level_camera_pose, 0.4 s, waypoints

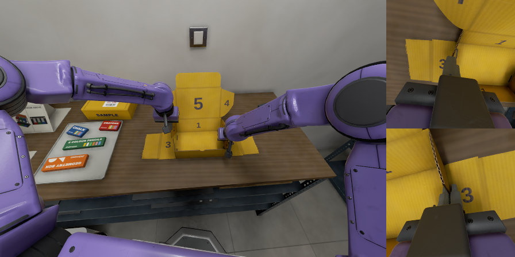R 153 561 427, 0 88 48, 100 0 0, 7. L -104 487 437, 1 97 22, 100 -1 -3, 0. Base. Head 7 49. Camera 581, 0 75 66, 100 0 0
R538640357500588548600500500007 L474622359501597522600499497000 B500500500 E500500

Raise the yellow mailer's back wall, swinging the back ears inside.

R539641358500588547600500500000 L474623360501598518600499498010
